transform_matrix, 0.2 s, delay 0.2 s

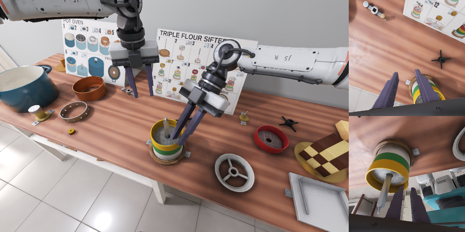R 380 1 931, -45 45 -77, -72 -69 2, 19. L 540 130 973, 1 0 -100, 23 -97 0, 44. Base. Camera 149 3 1287, 67 3 -74, 4 -100 0
right matrix: 0.526 -0.724 -0.447 0.380 -0.567 -0.690 0.450 0.001 -0.634 0.017 -0.773 0.931; gripper: 0.019
left matrix: 0.974 0.225 0.006 0.540 0.225 -0.974 0.000 0.130 0.006 0.001 -1.000 0.973; gripper: 0.044
base: 0.000 0.000 0.000

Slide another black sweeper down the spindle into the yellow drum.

right matrix: 0.678 -0.604 -0.418 0.414 -0.524 -0.797 0.301 -0.068 -0.515 0.015 -0.857 0.953; gripper: 0.059
left matrix: 0.974 0.225 0.015 0.545 0.225 -0.974 0.000 0.125 0.014 0.003 -1.000 0.970; gripper: 0.052
